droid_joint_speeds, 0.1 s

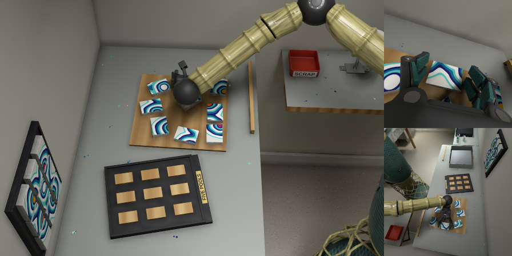R joints 107 18 51 82 68 94 130, 918 -215 43, 31 -75 -58, -92 -38 0, 87. Torso joints 546. Base. Camera 375 908 1384, 26 -55 -80, -90 -44 1

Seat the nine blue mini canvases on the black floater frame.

[0.01, 0.01, 0.00, 0.02, 0.00, 0.01, 0.01, 0.41, 0.000, 0.000, 0.000, 0.00]
